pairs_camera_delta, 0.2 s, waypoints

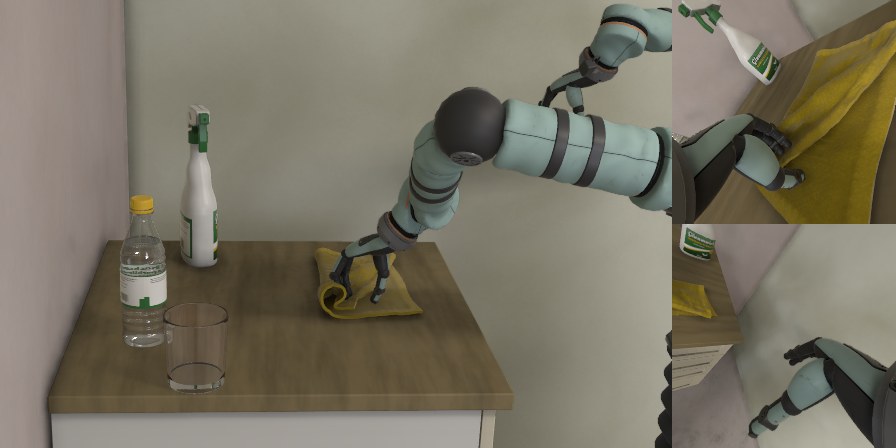R 382 -161 1800, -3 95 30, -59 -26 77, 81, tips 13 -10 103, 18 89 104, 3 90 105. L 39 109 1665, -7 94 32, 93 18 -32, 32, tips 13 -17 104, 18 -61 106, 3 -62 105. Camera 627, 3 -95 -30

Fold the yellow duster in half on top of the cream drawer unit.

R: position x=+0 y=+0 z=+0 rotation rx=+0.0 ry=+0.0 rz=+0.1 | L: position x=+0 y=+1 z=+0 rotation rx=+0.0 ry=+0.0 rz=+0.1 grip=+1 thumb thumb_x=+0 thumb_y=+0 thumb_z=+0 index index_x=+0 index_y=+0 index_z=+0 middle middle_x=+0 middle_y=+0 middle_z=+0
